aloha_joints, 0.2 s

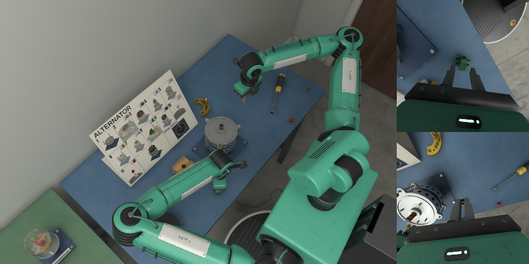R joints 118 67 -109 123 102 -90 -112, 467 -327 191, 1 0 -100, -25 -97 0, 9. L joints 98 18 -107 125 -92 75 -36, 378 9 59, 0 1 -100, -61 79 1, 36. Torso joints 584. Camera 146 429 1306, 30 -40 -87, -82 -58 -2
[1.705, 0.315, -1.860, 2.179, -1.606, 1.307, -0.637, 0.33, 2.052, 1.169, -1.905, 2.140, 1.774, -1.568, -1.950, 0.08, 0.584]

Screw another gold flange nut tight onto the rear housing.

[1.705, 0.315, -1.859, 2.179, -1.606, 1.307, -0.637, 0.33, 2.041, 1.120, -1.869, 2.176, 1.798, -1.561, -2.213, 0.00, 0.584]
